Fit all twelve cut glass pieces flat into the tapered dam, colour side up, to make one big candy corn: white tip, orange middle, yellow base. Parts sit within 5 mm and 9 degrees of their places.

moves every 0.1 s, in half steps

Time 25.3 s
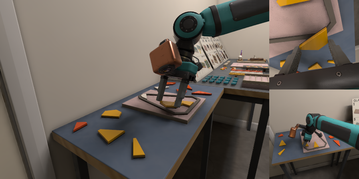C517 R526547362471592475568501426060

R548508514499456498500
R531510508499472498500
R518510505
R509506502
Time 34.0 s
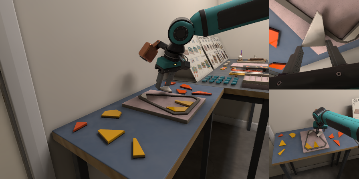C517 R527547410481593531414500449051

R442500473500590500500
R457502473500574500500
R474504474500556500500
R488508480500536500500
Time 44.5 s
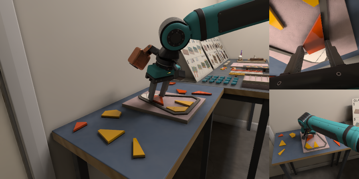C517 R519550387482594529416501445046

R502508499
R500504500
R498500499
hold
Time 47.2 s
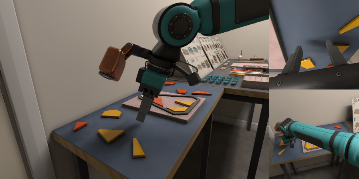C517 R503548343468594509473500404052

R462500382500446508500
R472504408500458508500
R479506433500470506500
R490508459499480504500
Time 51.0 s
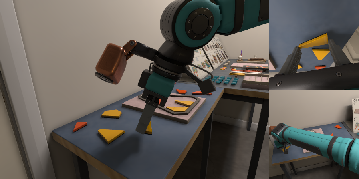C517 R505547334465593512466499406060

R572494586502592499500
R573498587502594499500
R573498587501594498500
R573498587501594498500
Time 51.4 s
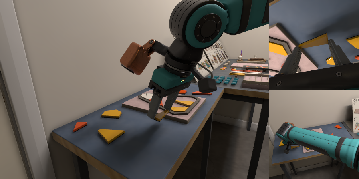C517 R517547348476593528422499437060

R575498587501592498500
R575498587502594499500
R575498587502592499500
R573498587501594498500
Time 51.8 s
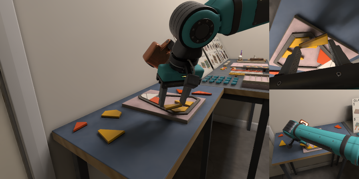C517 R527547361491593536402499479060

R573498587499594498500
R573498587499592498500
R569498580499586498500
R562500572501576498500
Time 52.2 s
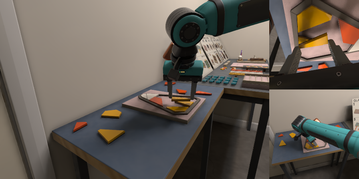C517 R539547375510593534405499531060

R547504555501560498500
R537508542501544498500
R524510524499528498500
R514508513
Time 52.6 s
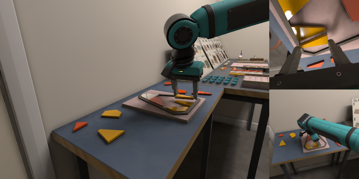C517 R546549384521593530419500558060

R507504504500506500500
hold
R502498501
hold
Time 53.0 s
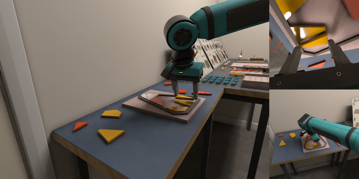C517 R546549384522593530420500560060

hold
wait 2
R504500499
R504502499500502500500
R504506499
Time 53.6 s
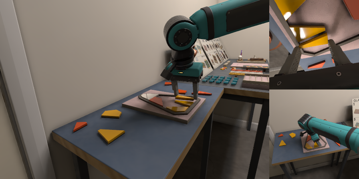C517 R546550384522593529420500560060

R502508499
R501506498
R501502496
hold
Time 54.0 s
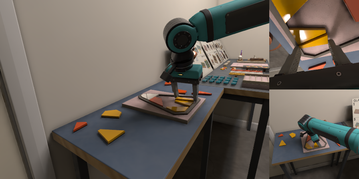C517 R546551384522593529420500560060

hold
hold
R502498499500500500510
R504498499500500500506
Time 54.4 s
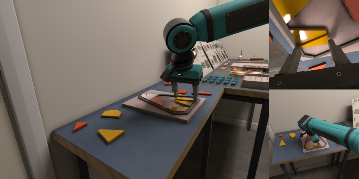C517 R546551383522593529420500560069

hold
hold
R502496499
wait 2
R502484499500500500506
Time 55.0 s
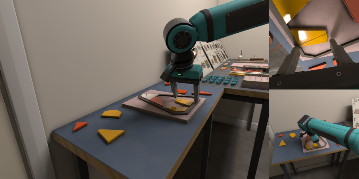C517 R546551383522593529420500560066

R499472496
R486472487497500503500
R468482474492500509500
R439494455483500513500
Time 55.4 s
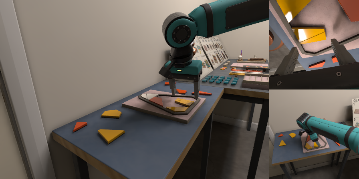C517 R544548382521594528420500560072

R415498437476500519500
R395498424471500523500
R384498414468500526500
R379498412466500526500
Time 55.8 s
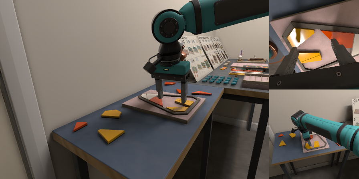C517 R528548371510598514420500560072

R377498410466500526500
R377498410466502526500
R376498408466502526500
R376496408464502527500
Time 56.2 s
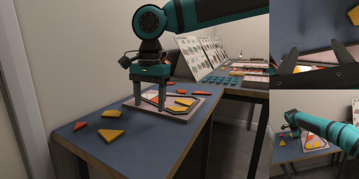C517 R509548358498600498420500561072

R379496410464500527500
R387498416468500526500
R400500426471500523500
R421504441476500519500
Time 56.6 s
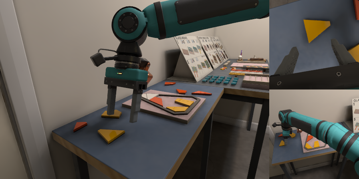C517 R487548342483596477421500561072

R442506458482500516500
R466508474
R484508486493502506500
hold
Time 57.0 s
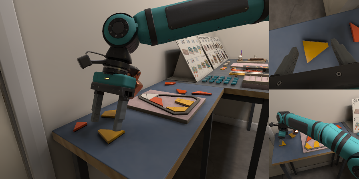C517 R479550336477593470421500561072

hold
hold
hold
hold
R502508499
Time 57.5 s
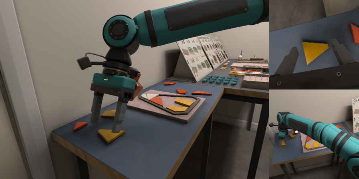C517 R479550336476592469421500561072

R500518500500498500500
R500524500
R500522500
R502514499
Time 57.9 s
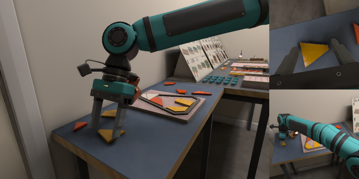C517 R479555336477592469421500561072

R504508499
hold
hold
R502498501
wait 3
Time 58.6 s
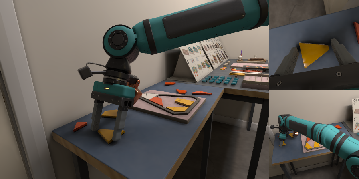C517 R479556336477592469421500561072

hold
R504494499
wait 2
R502496499500500500460
R502498499500500500460
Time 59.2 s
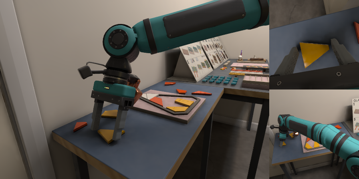C517 R479555336477592469421500561072

R502498499500500500460
R502498499501500502490
R502498499501500502490
R502498499500500500490
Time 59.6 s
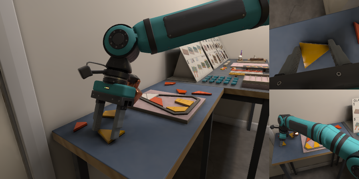C517 R479555336476592469421500561060

R502498499500500500500
hold
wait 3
R504480501
R504462501500498500500
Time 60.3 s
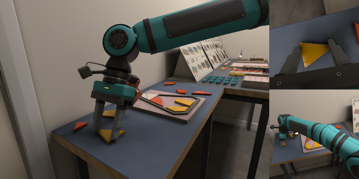C517 R479555336477592469421500561060

R512448505500486500500
R520450511500472500500
R533462520500452500500
R546474529500436500500
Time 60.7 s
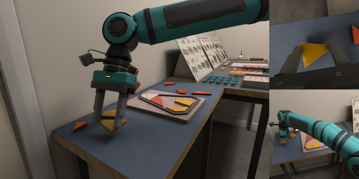C517 R481548338481592467413500550060

R555484532500420500500
R562492536500410500500
R563494540500406500500
R565496540499404498500
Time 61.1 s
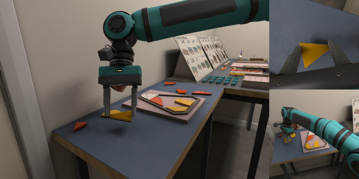C517 R490546343498592462400499503060

R565496540499404498500
R565498540499404498500
R565498540499404498500
R565496540500404500500
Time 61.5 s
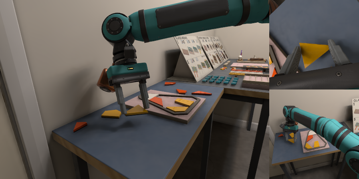C517 R500546349517592465410500456060

R565496540502404499500
R563496540502404499500
R563496540502406499500
R563498540499406498500
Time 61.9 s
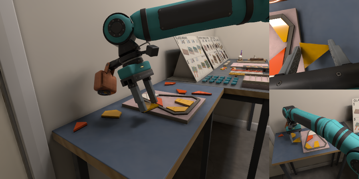C517 R511546357534592482452500412060

R565498540499406498500
R565496540500404500500
R565496540502404499500
R563496540502404499500
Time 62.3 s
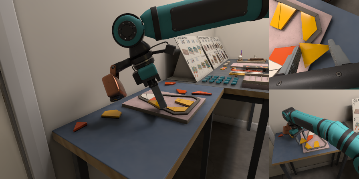C517 R522546363539592502505500400060

R563496540502404499500
R563496540500406500500
R560496537500412500500
R553498533500422500500
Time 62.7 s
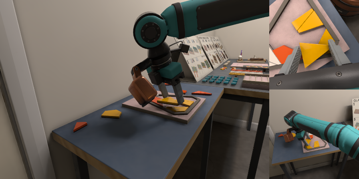C517 R531546369534592520551500414060

R540502524500438500500
R530506517500456500500
R520508511500472500500
R512508505
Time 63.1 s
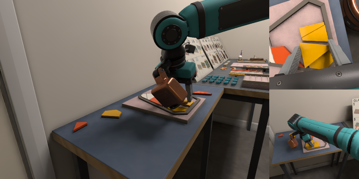C517 R537547373525592530578500437060

R507506502
hold
hold
hold
hold
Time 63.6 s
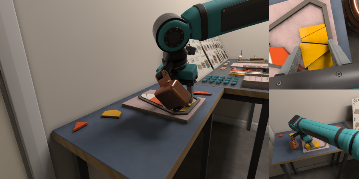C517 R538549374524592531580500440060

R502498499501498502500
R502500499499498502500
R502504499
R502508499
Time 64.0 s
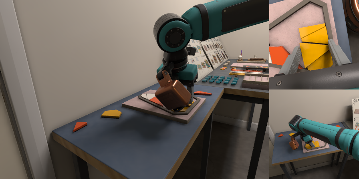C517 R538549374523592531581500441060

R504510499
R507506496
R509500495
hold
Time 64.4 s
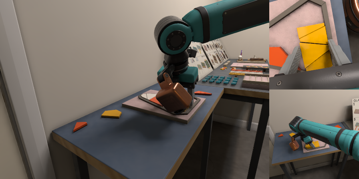C517 R538551373523592531581500441060

hold
hold
R502498499500500500510
R502498499500500500506
hold
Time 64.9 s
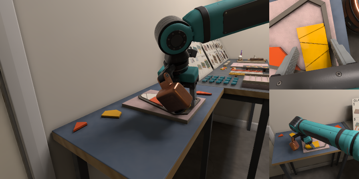C517 R539551373523592531581500441070

hold
hold
hold
R502484499501500502507
R498474499
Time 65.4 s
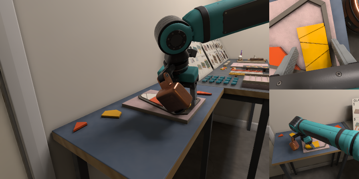C517 R538550373523592531581500441073

R480474497496496501500
R457484496490490503500
R419496494485484504500
R389500490479478506500
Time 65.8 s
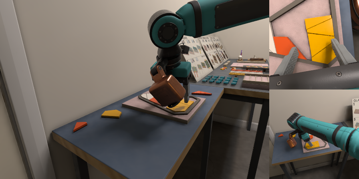C517 R530548373519594527584498446073

R363500487473472508500
R350500484472468510500
R344498486470466513500
R344498486473466514500
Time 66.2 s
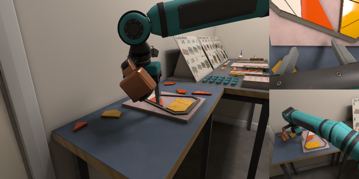C517 R505548370511598514592495462073

R353500488475466515500
R370502487477470515500
R397506490483476513500
R425508492486484510500
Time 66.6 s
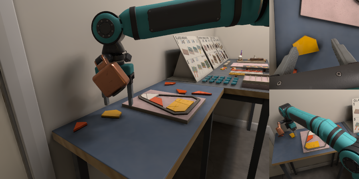C517 R484549368502600503598498478073

R455510496491490507500
R476508496
R491506498499498502500
hold
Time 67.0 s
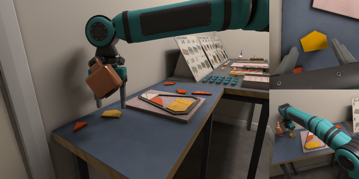C517 R479551368500600500598500481073

hold
hold
R504496501
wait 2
R504508499
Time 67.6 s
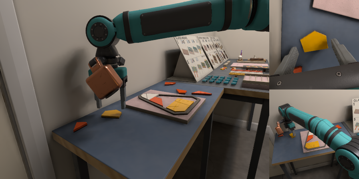C517 R479551368500600500598500481073

R504518499
R504524499
R502524499
R502516499
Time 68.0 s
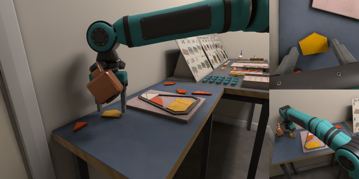C517 R479554368500600500598500481073

R502510499
hold
hold
R502498499
hold
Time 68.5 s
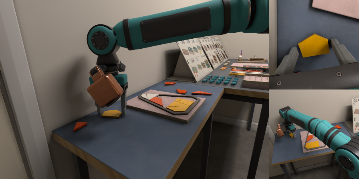C517 R479556368500600500598500481073

hold
R504498499500500500460
R504496499500500500460
R504496499500500500460
R502496499500500500490
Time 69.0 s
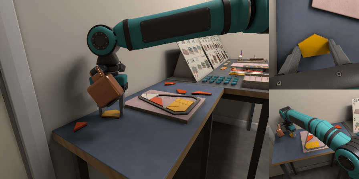C517 R479556368500600500598500481060

R502496499501500502490
R502496499501500502490
hold
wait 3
R504478501
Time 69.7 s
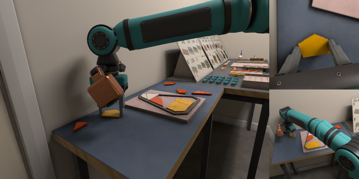C517 R479556368500600500598501481060

R509462502
R525450507500504500500
R548452514500508500500
R581462523500516500500
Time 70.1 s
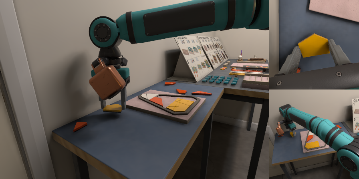C517 R481551368500600500598500480060

R609472531500520500500
R633484537500526500500
R649490541500528500500
R656494543502530499500
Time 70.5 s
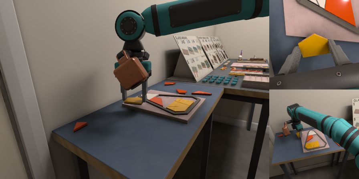C517 R498548373499600500595501469060

R658496544502530499500
R658496544502530499500
R656496543499528498500
R644498540499526498500
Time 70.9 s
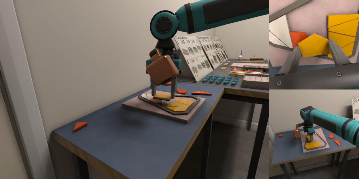C517 R524548381499600501588501453060

R629500536499524498500
R602504529502520499500
R574506520502514499500
R545508512502508499500
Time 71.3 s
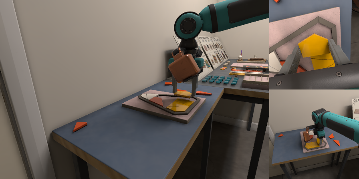C517 R546548387500600501581501441060

R524508506
R511506503
hold
hold
